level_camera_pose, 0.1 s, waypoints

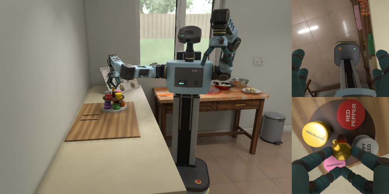R -251 415 1606, 0 100 -1, -96 0 29, 24, tips 19 -18 131, 19 22 131, -19 6 127, -19 -4 127. L 353 151 1049, 0 100 0, -99 0 16, 112, tips 19 66 131, 19 -66 131, -19 -66 131, -19 66 131. Base. Camera 605, 0 30 95, 100 0 0
R437604651500600499404500529024t500500500i500500500m500500500r500500500 L588538512500600500401500516112t500500500i500500500m500500500r500500500 B500500500

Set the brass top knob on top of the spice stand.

R440604649500600500445500584010t500524489i500462480m500479487r500520487
